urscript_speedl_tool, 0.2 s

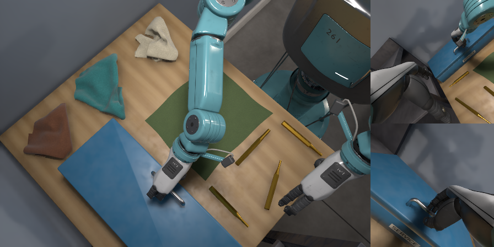R -41 796 76, -13 98 -12, -69 -18 -70, 20, tips 16 29 124, 21 64 125, 4 65 125. L 254 669 70, 0 100 0, 70 0 72, 96, tips 15 12 123, 21 -106 124, 4 -106 125. Base. Camera 1773, 1 96 29, 100 -1 0

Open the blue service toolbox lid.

speedl(in_tool([0.000, 0.000, 0.000, 0.00, 0.00, 0.00]), a=5) # right
rq_move(221) # right
set_thumb([0.001, 0.019, 0.000]) # right
set_index([0.000, -0.032, 0.001]) # right
set_middle([0.000, -0.032, 0.001]) # right
speedl(in_tool([0.000, 0.000, 0.000, 0.00, 0.00, 0.00]), a=5) # left
rq_move(0) # left
set_thumb([0.000, 0.000, 0.000]) # left
set_index([0.000, 0.000, 0.000]) # left
set_middle([0.000, 0.000, 0.000]) # left
set_base([0.000, 0.000, 0.00])
